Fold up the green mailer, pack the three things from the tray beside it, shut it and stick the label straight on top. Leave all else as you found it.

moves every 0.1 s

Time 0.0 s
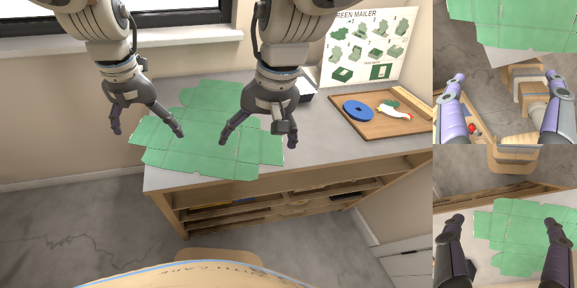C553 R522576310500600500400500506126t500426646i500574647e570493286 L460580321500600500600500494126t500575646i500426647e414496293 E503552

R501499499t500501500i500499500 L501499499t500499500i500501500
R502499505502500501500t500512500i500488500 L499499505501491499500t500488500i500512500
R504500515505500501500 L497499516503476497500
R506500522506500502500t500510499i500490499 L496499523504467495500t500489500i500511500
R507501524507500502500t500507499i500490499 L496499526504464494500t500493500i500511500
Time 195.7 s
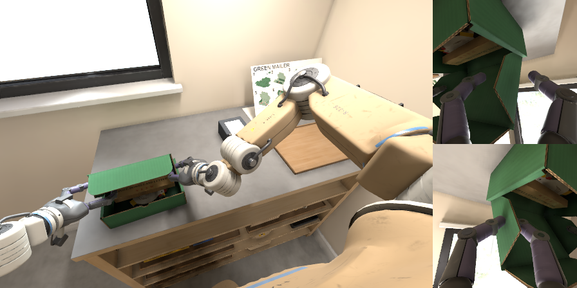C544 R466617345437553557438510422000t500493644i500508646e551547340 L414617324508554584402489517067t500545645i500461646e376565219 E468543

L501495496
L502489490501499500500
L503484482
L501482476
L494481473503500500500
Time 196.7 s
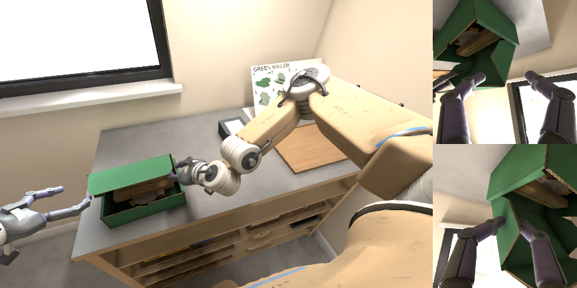C544 R466616345437553557438510422000t500493644i500508646e551547340 L409602311515558580404488526064t500541646i500461646e369553206 E468543

R501501499500500500500 L498483505482509503500
L498483504482510503500
L501484506483510503500
L505484508483509502500
L516486513483507500500
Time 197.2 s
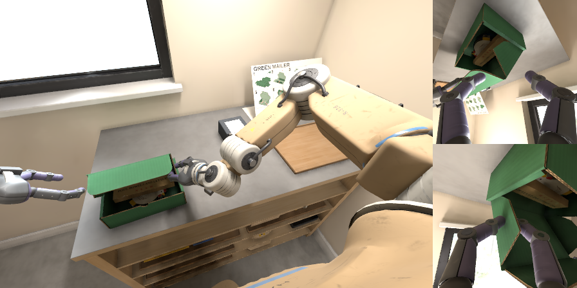C544 R466616344437553557438510422000t500493644i500508646e551547340 L409594314524580555411496545064t500541646i500461646e373536222 E468543

L531491520484505498500
L537497522487502497500
L534501518491500498500
R501500499 L527505512494500500500
L523506509496500501500
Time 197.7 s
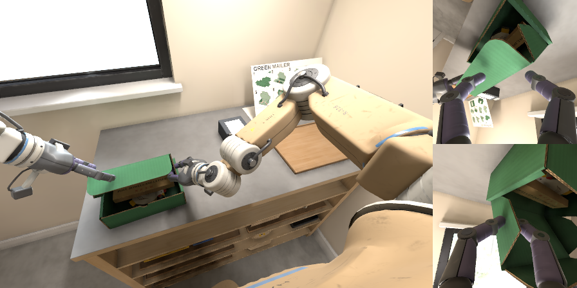C544 R466616344437553557438510422000t500493644i500508646e551547340 L426595323528588537412508547064t500541646i500461646e388530244 E468543

L521507508497499501500
L520507508498499501500
L516505505
L508502501
L502500499500500500500
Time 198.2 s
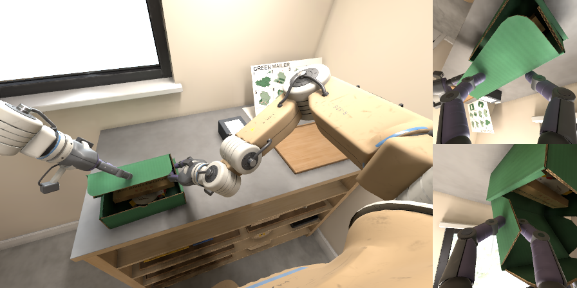C544 R466616344437553557438510422000t500493644i500508646e551547340 L433598326527590535412509546064t500541646i500461646e396530250 E468543

hold
Li500499500
Rt500504498i500488494
Rt500499500i500499500
Rt500498500i500502500 Li500499501
Rt500496500i500504500
Rt500489501i500510500
Rt500488501i500511500
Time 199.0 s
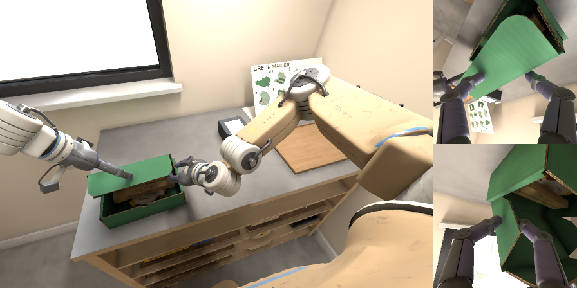C544 R466616344437553557438510422014t500485645i500515646e551547340 L433598326527590535412509546065t500541646i500459647e396530251 E468543

Rt500492501i500508500
Ri500503500 Li500501500
R500496496
R501490491
R503485487498498500500
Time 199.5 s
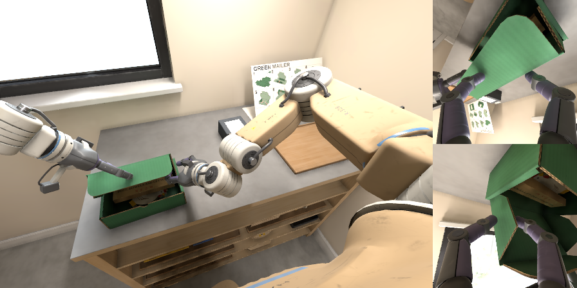C544 R467614342437554556438510422024t500480645i500520646e552548340 L433597326527590535412509546065t500541646i500459647e396530250 E468543

R506484487494495498500
R511486489490493496500 Li500501499
R515487492488492495500
R518487495487492495500t500499500
R521487499485494494500
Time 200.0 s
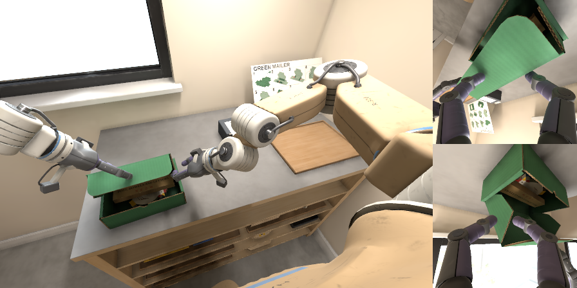C544 R474608337435567536449498414024t500479646i500520646e564544340 L433598326527590535412509546065t500541646i500460646e396530250 E468543

R517489505485499493500 Li500501500
R508492510484504493500 Lt500499500
R500495514484508493500
R498496515484509493500e486486501
R498496515484509493500e486486500 Li500500501
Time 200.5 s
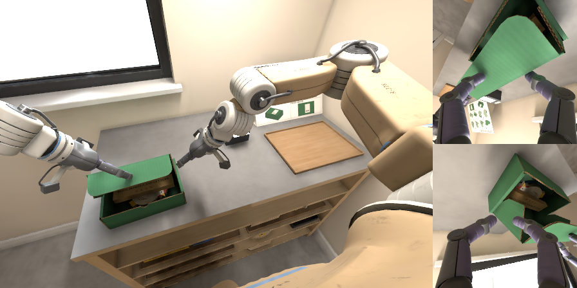C544 R477606344447583519440480423025t500479646i500520646e567535340 L433598326527590535412509546064t500541646i500460646e396531250 E468543

R498497515484509493500 Lt500499501
R499497515485509493500
R498496515485510493500
R493501517486510496500
R483506523488510500500
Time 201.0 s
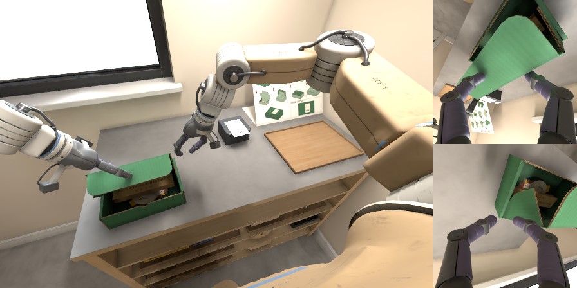C544 R475606353458591503425467443025t500479645i500520646e558531340 L433597326527590535412508546064t500541647i500460647e396530250 E468543

R474513528491511504500 Lt500499499
R467518530494511508500 Li500500499
R465524527497509511500
R467528520498507512500
R470533515498504512500
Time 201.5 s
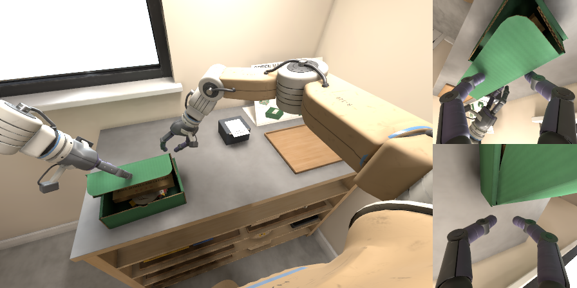C544 R457618367445583500424450459025t500479645i500520646e544543338 L433597326527590535412509546064t500540646i500460646e396530250 E468543

R473535511499502512500
R479532505497501509500 L499503496502500503500
R488523497494500503500 L498510491507499509500
R495516492492500499500 L498516486511498513500
R497514489491500498500 L499517486512498514500t500500501i500501501e491508494
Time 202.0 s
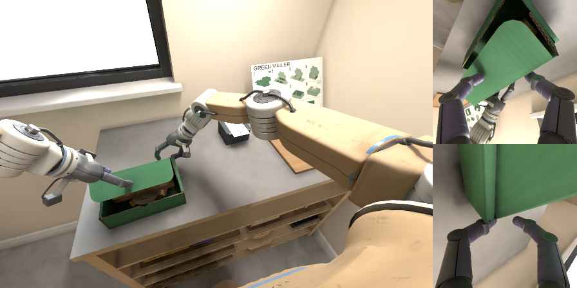C544 R449632367438578491428439466025t500479646i500520646e529556332 L432602323514588546411491545065t500540646i500459646e392532248 E468543

R498509490493500498500 L500517488512497513500e497507499
L502516490512495512500t500501500i500502501
L503516491512494512500
R502497499500500500500 L503514494512492512500t500499500i500502500
L502513496513492511500t500495499i500507499
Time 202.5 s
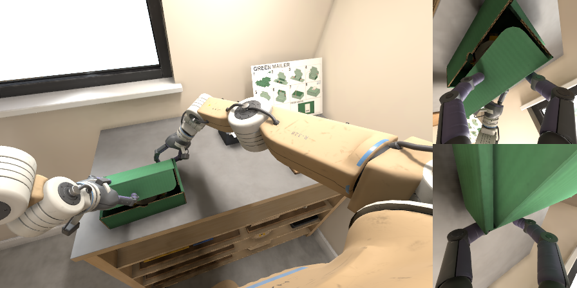C544 R448634366439579487427439469025t500479645i500520646e521559327 L433610320490576564412463530066t500540646i500458647e394537250 E468543

R502498497 L501511497514494508500t500491499i500512499
L501511497515496506500
L501510497518498504500i500509499
L501512495517498504500t500496500i500505500e501519500
L501516493514497505500t500497500i500502500
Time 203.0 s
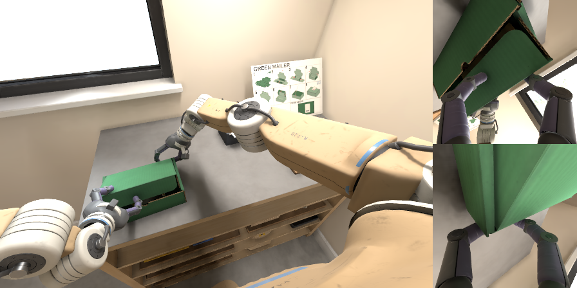C544 R448635366440579487427439469025t500479646i500520646e520559327 L433617319480554582415448513057t500536646i500463646e398547252 E468543

Rt500500501 L503514493505497504500t500499500i500501500
L503506495494498500500i500501500
L501499497486498496500i500499500
L500496497483498495500t500499500
L500497496483498494500e502490504
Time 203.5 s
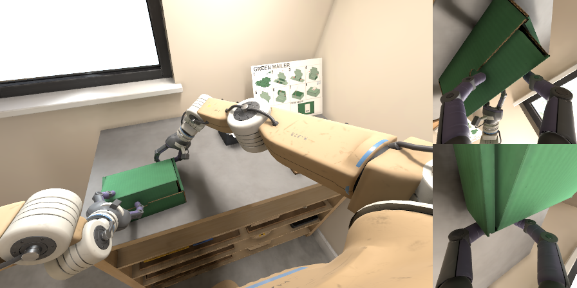C544 R448635366440579487427439469025t500479646i500520646e520559326 L434619317479568571413454519060t500537646i500461646e399556251 E468543

L502499496485498492500t500504500i500499500e499481504
L502500496488498489500t500504500e492484498
L502502495490499486500t500504500e486495490
L501506495492499485500e483503486
L500510495493498485500
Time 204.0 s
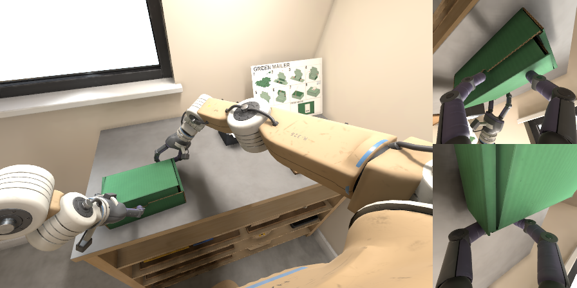C544 R448635366440579487427439469025t500479646i500520646e520560326 L435622315495583555405478524065t500542646i500461646e394551249 E468543

L500512496495498488500
L501512497497499492500t500499500
L501510497498500495500
Lt500498500
hold
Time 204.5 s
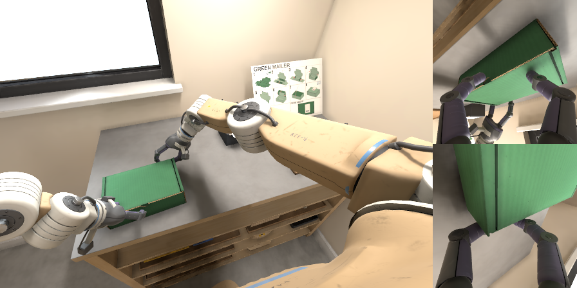C544 R448635366440579487427439469025t500479646i500520646e520560326 L435627314503586551403490524066t500543646i500461646e391555246 E468543

Lt500497500
hold
Lt500496500
R503495497i500501500 L501497499t500493500i500506500
R504484503501499500500 L501484498t500488500i500512500
R507473509503497500500 L502469500500499498500t500488500i500512500
R516475509507493499500 L505459511502498494500t500488500i500512500
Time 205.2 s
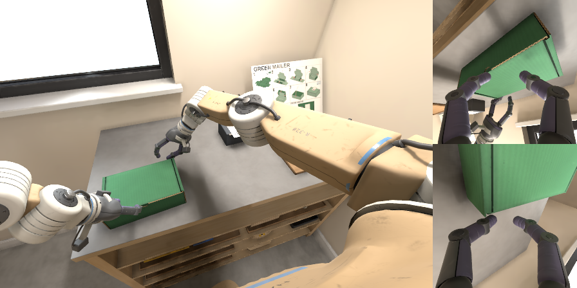C544 R450628370440579488428440464026t500479646i500521646e521556328 L436619314505585552403492523043t500530646i500471646e391551246 E468543

R526484507511489498500 L507457523503498490500t500497500i500501500
R530489506513486498500 L509456531504498487500t500492498i500511497
R531491506513485498500 L509456535505497485500t500495500i500504500
R531493505513485498500 L509456536505497485500
R529493505513486498500 L509458535505497485500t500498500i500503500
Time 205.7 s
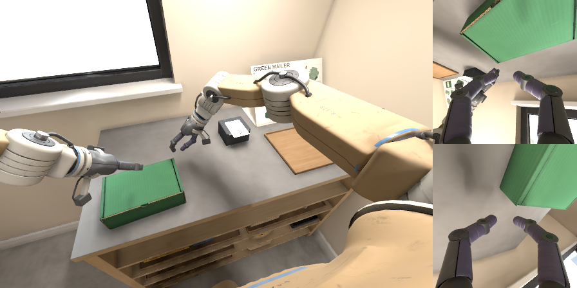C544 R465624375445583493440455434026t500479646i500521646e537547337 L441596333523578559403515518027t500522646i500478646e392544248 E468543

R529492506513486498500 L509457535506496485500t500488496i500518494
R528492505513486498500 L508461531505497486500t500495499i500506499
R529492505514487500500 L504474520504498491500t500503501i500496502
R530493503514488501500 L501490505
R531493502515489503500
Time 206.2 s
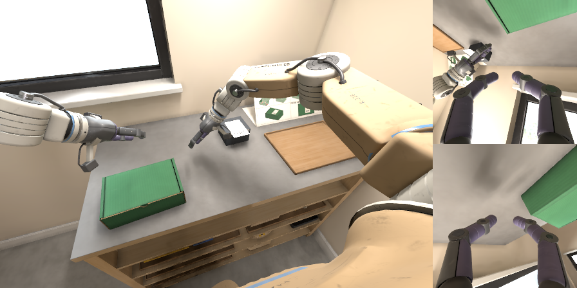C544 R480621379446584502458475413026t500479646i500521646e555541340 L443583344532570564406529516023t500520646i500481646e396540251 E468543

R531493501516490505500
R531493501516491506500 L500499498
R530493500516492506500
R531493500516491506500
R531493500516491506500
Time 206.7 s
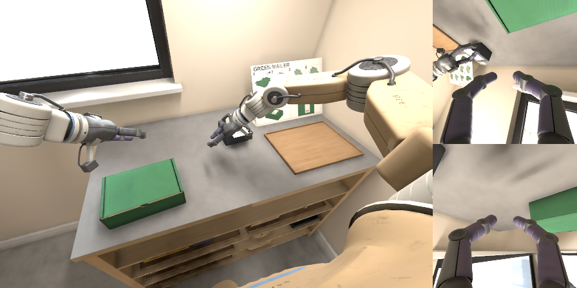C544 R497617380436575516475500403026t500479646i500521646e581541337 L443583344532570564406529516025t500521646i500480647e395541251 E468543

R530494501516491506500
R531494501517491506500 L499499498
R532493500517492505500
R531493500517494503500
R531493500518495501500
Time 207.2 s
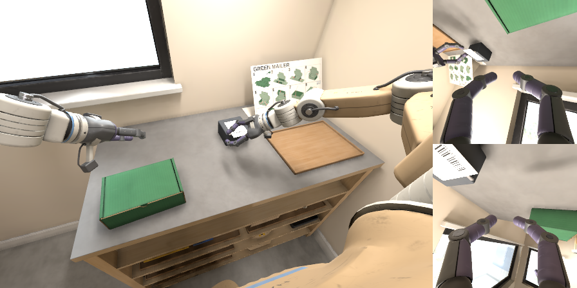C544 R513614382427563528487528405026t500479646i500521646e600544328 L443583344532570564406529516025t500521646i500480647e395541251 E468543

R530493499519495501500
R531493499520495501500
R531494499519496501500
R531494500519496501500
R531493500519496501500
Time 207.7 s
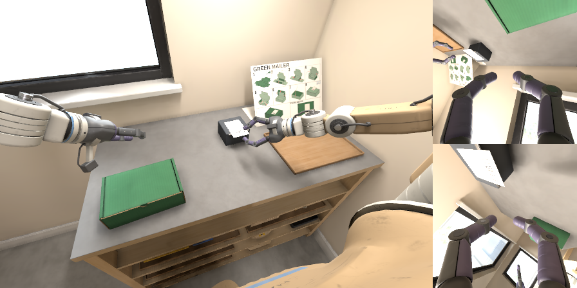C544 R530611383424549542494560420026t500479646i500521646e613545316 L443583344532570564406529516025t500521646i500480647e395541251 E468543

R531493500519496501500
R529494499518496500500
R518496499512498500500
R506497499
R500498499
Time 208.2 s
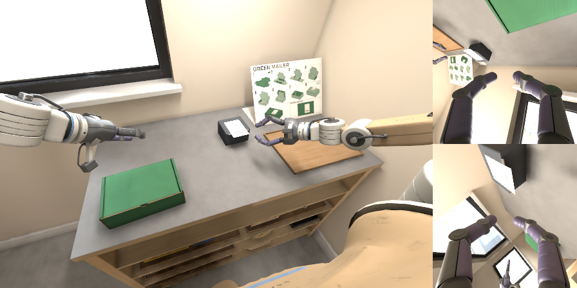C544 R540610384422539549497575434026t500479646i500521646e617546311 L443583344532570564406529516025t500521646i500480647e395541251 E468543

hold
hold
hold
L500498498
hold
L499498498
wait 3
B500502498
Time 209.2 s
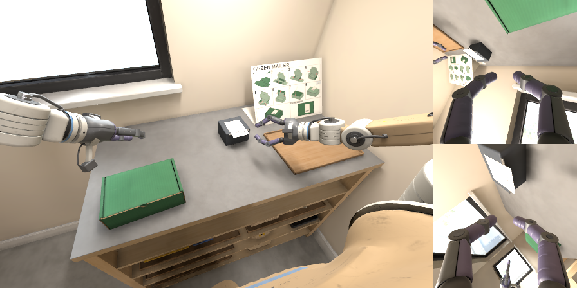C544 R540610384422539549496575434026t500479646i500521646e617546311 L443583344532570564406529516025t500521646i500480647e395541251 E468543

B501505493
B502507490
B501505493
hold
hold
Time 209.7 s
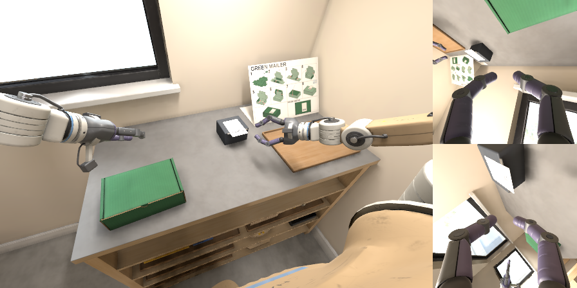C544 R540609384422539549496575434026t500479646i500521646e618546311 L443583344532570564406529516025t500521646i500480647e395541251 E468543

hold
hold
hold
hold
hold
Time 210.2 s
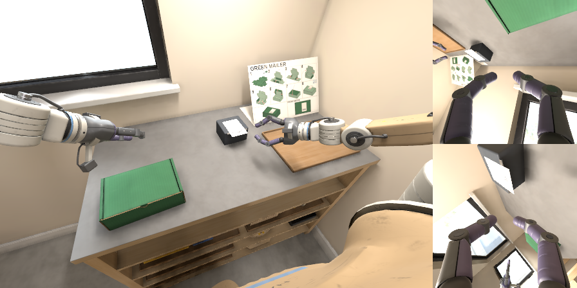C544 R540609384422539549496575434026t500479646i500521646e617546311 L442583344532570564406529516025t500521646i500480647e395541251 E468543

hold
R495507504508499499500t500505499i500495500
R489516508516499497500
R486521510519499496500t500504500
R487521510519499497500t500505499i500493498
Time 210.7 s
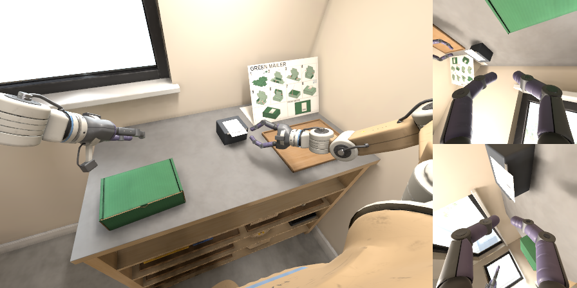C544 R535617388422531554501587451016t500484646i500517646e611550318 L442583344532570564406529516025t500521646i500480647e395541251 E468543

R488520510519499497500t500499500i500499500
R488520510519499497500t500499500
R488520510519500497500
R487519510518500498500
R489511512511500499500
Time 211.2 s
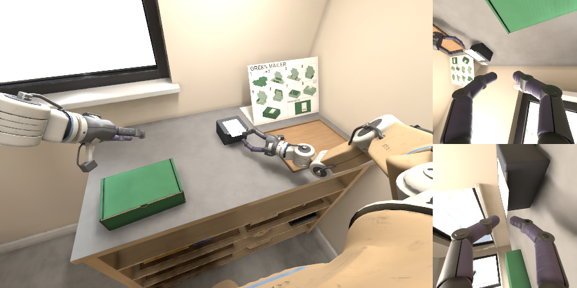C544 R529628394422516560506598482016t500483646i500516646e595568324 L443583344532570564406529516025t500521646i500480647e395540251 E468543

R491504515
R492500518
R493499517
R496499510
hold
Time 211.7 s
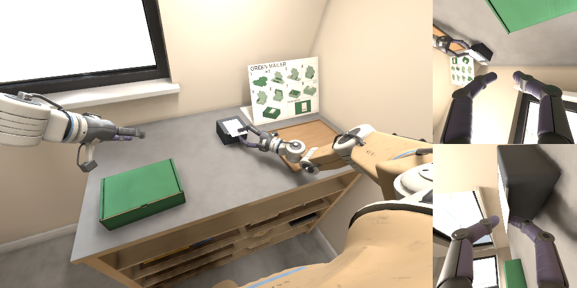C544 R526629402422515561506598484016t500483646i500516646e587576325 L443583344532570564406529516025t500521646i500480647e395540251 E468543

hold
R500497498
Rt500504500i500496500
hold
Rt500504500i500496500
Rt500504500i500496500
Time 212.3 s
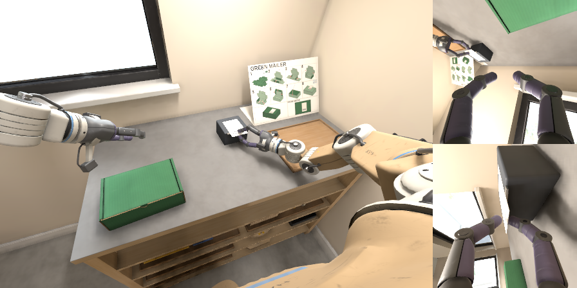C544 R526629402422515561506598484008t500488646i500512646e587576325 L443583344532570564406529516025t500521646i500480647e395540251 E468543

Rt500504500i500496500
Rt500504500i500495500
Rt500504500i500495500
Rt500504500i500495500
Rt500503499i500496498
Rt500506497i500490495
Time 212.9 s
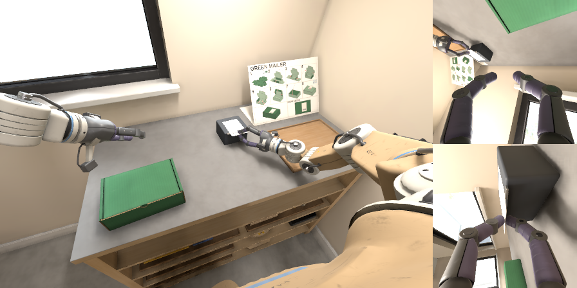C544 R526629402422515561506598484000t500492646i500507647e587576325 L443583344532570564406529516025t500521646i500480647e395541251 E468543

Rt500510494i500484491
Ri500485492
Rt500510495i500484492
Ri500485493
R500497497
R501491494498500498500
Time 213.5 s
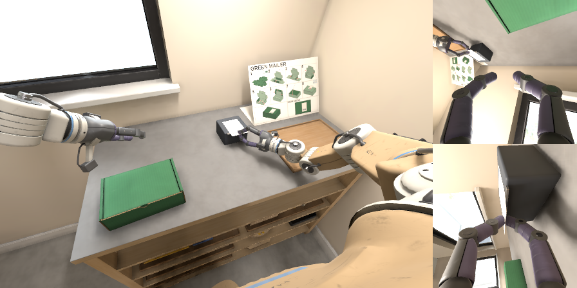C544 R526629402422515561506598484000t500493645i500506646e587575325 L443583344532570564406529516025t500521646i500480647e395540251 E468543

R502485490496500497500
R505481484495500498500
R506478482496500498500e526472496
R506475480e528475491
R506474479
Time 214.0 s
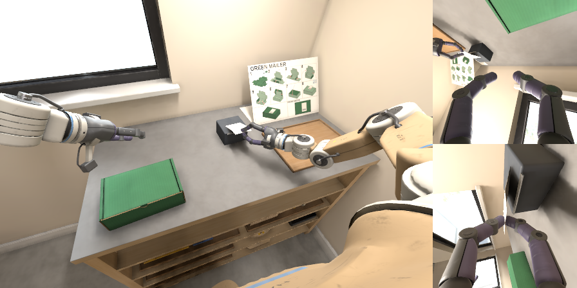C544 R529619396423522560510597477000t500493645i500505646e600560324 L443582344532570564406529516025t500521646i500480647e395541251 E468543

R506474479499499500500
R506475480
R504484487
hold
hold
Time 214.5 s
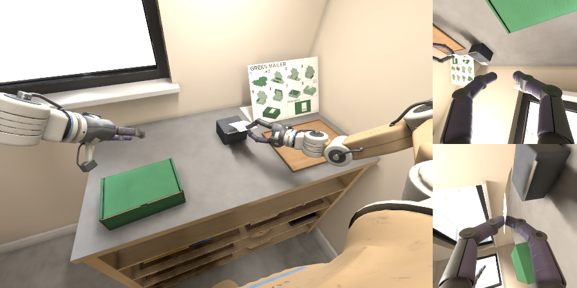C544 R531611389423522560510597476000t500493645i500505646e609552319 L443582344532570564406529516025t500521646i500480647e395540251 E468543

R499498499
R497497497
R483497488499500500500 L499501498500499500500
R468498478 L499505499499499499500
R460498473498500499500 L499507500498498499500
